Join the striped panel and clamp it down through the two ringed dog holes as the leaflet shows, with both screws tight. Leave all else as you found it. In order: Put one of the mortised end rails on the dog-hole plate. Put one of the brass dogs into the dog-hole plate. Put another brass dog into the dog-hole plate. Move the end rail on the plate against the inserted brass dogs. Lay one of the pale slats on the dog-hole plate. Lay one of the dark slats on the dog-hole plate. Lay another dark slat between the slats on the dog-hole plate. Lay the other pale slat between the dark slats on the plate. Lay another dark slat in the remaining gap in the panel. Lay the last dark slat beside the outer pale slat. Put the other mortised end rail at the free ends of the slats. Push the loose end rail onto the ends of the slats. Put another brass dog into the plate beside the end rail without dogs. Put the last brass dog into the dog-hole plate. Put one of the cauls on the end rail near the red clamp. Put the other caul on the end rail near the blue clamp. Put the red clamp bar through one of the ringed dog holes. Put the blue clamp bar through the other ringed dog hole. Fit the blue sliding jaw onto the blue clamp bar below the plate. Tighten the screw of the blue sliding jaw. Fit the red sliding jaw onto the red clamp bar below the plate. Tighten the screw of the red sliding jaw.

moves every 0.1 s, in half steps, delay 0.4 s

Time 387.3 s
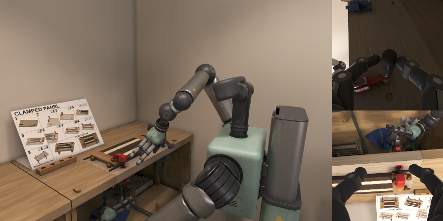C515 R479617498465590524441498419065t500458645i523602629m500540646r477600631e546531538 L435684519530451582406500534020t500521645i523397629m500483647r477398629e477664423

L506498502500480502500t500474487i500506505m500537478
L508498501500462500500t500475488i500506505m500535479r500506505
L510498499500450500500i500506505m500535480r500506505
L510498499502440500500i500507505m500534481r500507505
L510498501502432500500i500507505m500532483r500507505e567546452
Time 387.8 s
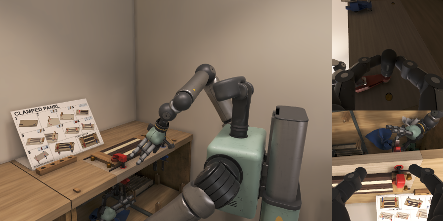C515 R479617498465590524441498419065t500458645i523602629m500540646r477600631e546531538 L435684519525451583404499529016t500519644i523401632m500485646r477402633e478666419

L510498501500430500500i500507504m500531484e570542475
L508498501500438500500i500507504r500505503
L504498502500464500500t500472486i500507504m500530485
Li500507504
Li500506503r500503501
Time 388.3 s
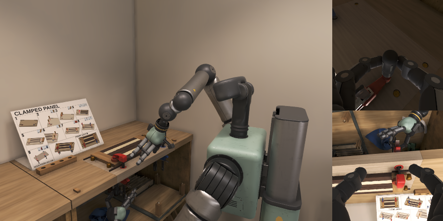C515 R480617498465590524441498419065t500458645i523602629m500540646r477600631e546531538 L436684520484450585402500481016t500521645i523410639m500487643r477410639e490676404

hold
L500498504500488502500i500503501m500529486r500503502
L501498508500464502500r500505502
L503498510500440500500
L503498510500430500500r500502501
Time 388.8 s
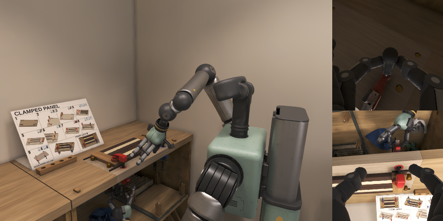C515 R479617498465590524441498419065t500458645i523602629m500540646r477600631e546531538 L437684519466450580408500461015t500520645i523420644m500488643r477416642e499681403

L501498512500430500500r500502501
L497498514500430498500
L495498514500436498500t500477489m500531483
L493498510500462498500
hold
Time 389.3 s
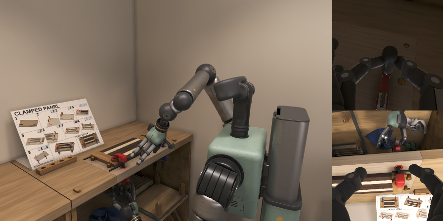C515 R480616498465590524441498419065t500458645i523602629m500540646r477600631e546531538 L438683520433449555437499422012t500518644i523422645m500488643r477421645e516687417

hold
hold
L486498503t500485494m500520491
Lt500496499m500505498
Lt500501500m500499500
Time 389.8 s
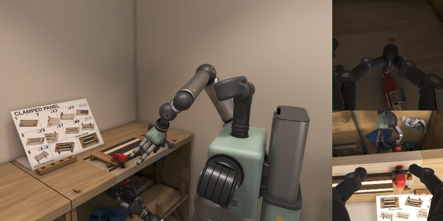C515 R480617498465590524441498419065t500458645i523602629m500540646r477600631e546531538 L439683521420450534461500408010t500517644i523422645m500490643r477422645e525686434

hold
Lt500501500
Lm500500501
L494498502t500503500m500497501
L498500500t500508501i500490495m500489503r500490495
L515508491498502498500t500510500i500484491m500485503r500485491
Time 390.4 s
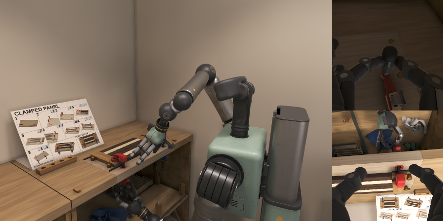C515 R479617498465590524441498419065t500458645i523602629m500540646r477600631e546531538 L438684521420450533462500408015t500520644i523422645m500488643r477422645e525686435

L539518481496504494500t500508501i500484490m500487503r500484491
L564524466493506487500t500503500i500486490m500494501r500487491
L579522459491508481500i500490493r500489492
L587516452491508479500t500499500i500493495r500495496
L588506448491508479500i500496497r500493494
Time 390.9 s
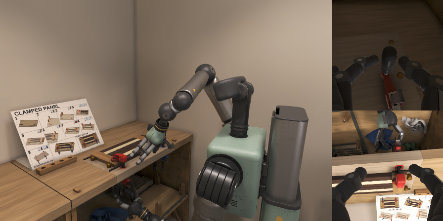C515 R479617498465590524441498419065t500458645i523602629m500540646r477600631e546531538 L440685520420452534461499408033t500527644i523411639m500476645r477412640e525687433

L584500446493506485500r500496497
L578494447e533496434
L561494458e525494456
L544496469e520494471
L523496484
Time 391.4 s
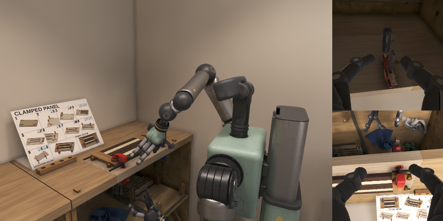C515 R480617498465590524441498419065t500458645i523602629m500540646r477600631e546531538 L462690507415470544454499411038t500529645i523398630m500473646r477399630e536690408

hold
hold
L500498500
hold
hold
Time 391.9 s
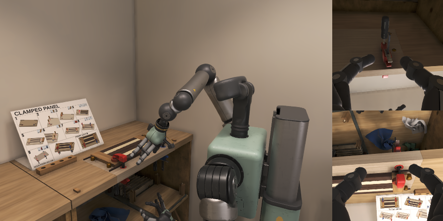C515 R480617498465590524441498419065t500458645i523602629m500540646r477600631e546531538 L474689499415471544454499411038t500529645i523398629m500473646r477398629e543689396

hold
L500500498
hold
hold
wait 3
L502498500
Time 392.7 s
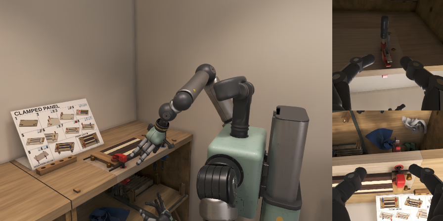C515 R480617498465590524441498419065t500458645i523602629m500540646r477600631e546531538 L474690498415471544454499411038t500529645i523398629m500473646r477398629e543689396

hold
hold
hold
hold
hold
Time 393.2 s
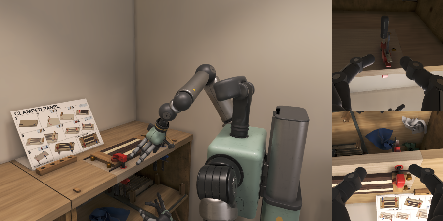C515 R479617498465590524441498419065t500458645i523602629m500540646r477600631e546531538 L474689498415471544454499411038t500529645i523398629m500473646r477398629e543689396

hold
hold
hold
hold
hold
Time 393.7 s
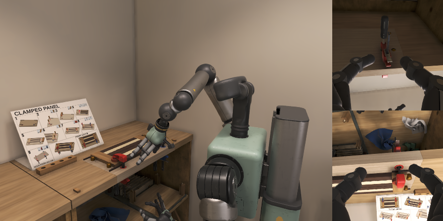C515 R479617498465590524441498419065t500458645i523602629m500540646r477600631e546531538 L474689498415471544454499411038t500529645i523398629m500473646r477398629e543689396

done
